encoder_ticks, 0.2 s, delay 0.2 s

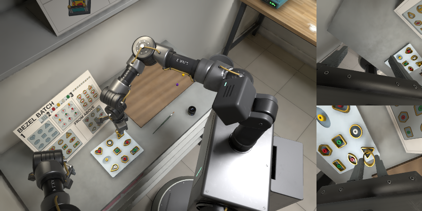R joints 87 18 -116 91 -63 -4 -63, 517 -162 71, 0 0 -100, 71 -70 0, 29. L joints 100 17 -117 78 -68 14 151, 603 193 190, 0 0 -100, 0 -100 0, 110. Torso joints 864. Base. Camera 223 358 1267, 11 -51 -86, -96 -27 4
3033,2255,728,3083,1329,2007,1332,29,3185,2247,718,2933,1269,2210,3764,110,864,0,0,2048

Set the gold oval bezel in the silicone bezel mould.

3019,2063,735,2919,1321,2060,1249,23,3185,2247,718,2934,1269,2210,3764,110,864,0,0,2048
